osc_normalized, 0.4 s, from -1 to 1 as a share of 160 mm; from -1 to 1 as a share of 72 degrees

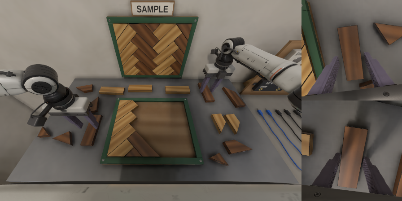R 601 -337 28, 0 1 -100, 4 -100 -1, 53. L 358 277 56, 0 0 -100, 0 100 0, 59. Base. Head 0 52. Camera 146 0 498, 62 0 -78, 0 -100 0

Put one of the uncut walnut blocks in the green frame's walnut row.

[0.000, -0.001, 0.080, 0.000, 0.000, 0.000, 0.39, 0.000, 0.000, 0.000, 0.000, 0.000, 0.000, 0.07, 0.000, 0.000, 0.000, 0.000, 0.000]
